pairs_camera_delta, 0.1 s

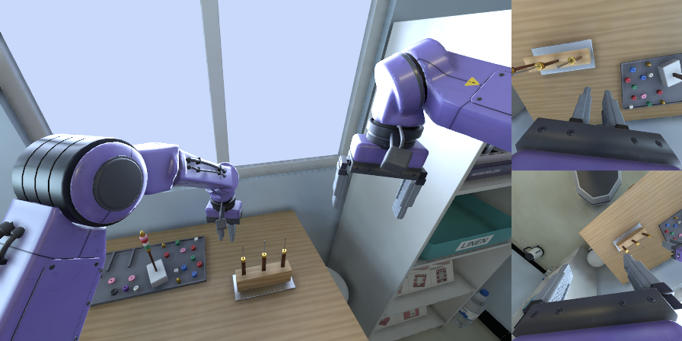R 202 61 386, 0 86 51, -97 -13 21, 94. L -89 201 662, 1 86 51, -99 -5 10, 23. Base. Camera 698, 0 -86 -51

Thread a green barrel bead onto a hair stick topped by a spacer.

R: position x=+0 y=+0 z=+0 rotation rx=-0.1 ry=+0.1 rz=+0.0 | L: position x=-63 y=+14 z=+33 rotation rx=+0.0 ry=+6.4 rz=+3.8 | base forward=+0 left=+0 turn_left=+0.0
